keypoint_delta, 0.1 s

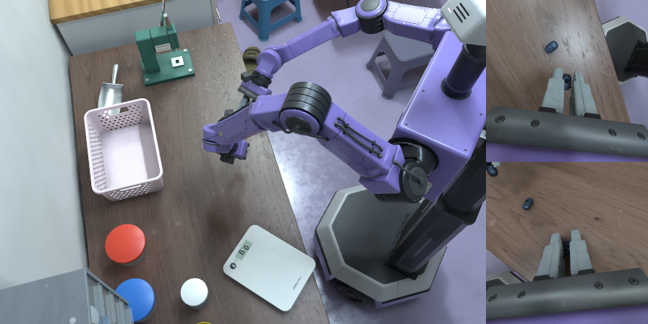R -54 1299 854, -48 61 -64, -80 0 60, 15. L -55 1252 690, 26 93 27, 93 -16 -34, 14. Camera 1322, -3 88 47, 100 4 0

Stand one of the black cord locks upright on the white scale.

R501503500496501503503501498 L524486449479513453487513442
